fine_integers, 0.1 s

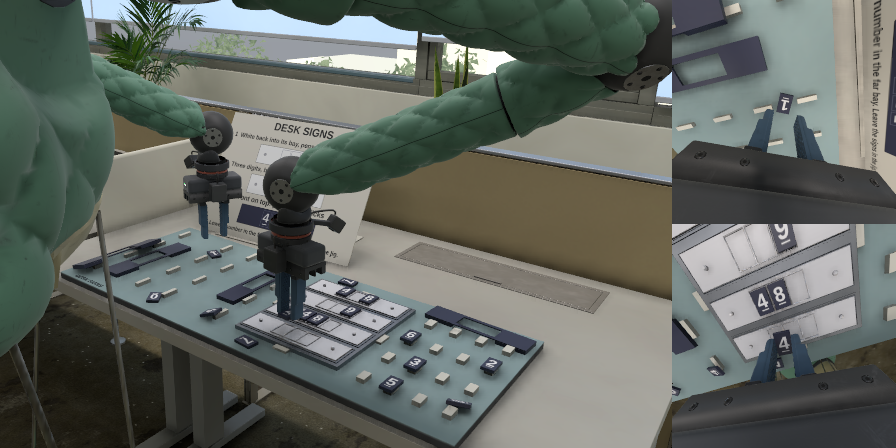R 475 -287 68, -1 0 -100, -61 -79 1, 21. L 793 -75 72, 0 0 -100, 54 -84 0, 30. Camera -483 -436 560, 94 8 -34, 9 -100 3
47480,-28675,6766,29736,-10094,-222,2096,79350,-7480,7189,30140,8821,-19,2983

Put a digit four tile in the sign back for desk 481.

47724,-27633,5823,30247,-8390,-49,1512,79326,-7525,7198,30135,8828,-16,2983
